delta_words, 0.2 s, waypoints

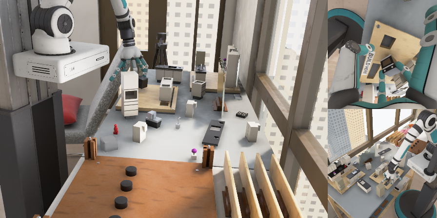R -127 452 1527, 16 98 -13, 77 -21 -60, 71, tips 0 -43 147, 112 -36 129, 26 35 147, -27 35 147, -113 -37 129. Base. Camera 518, 1 37 93, 100 -4 0

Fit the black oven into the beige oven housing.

R right 5 up 2 near 8 ccw 3 close 16t500500500i500500501m495498498r506498498l500500500 B500500500
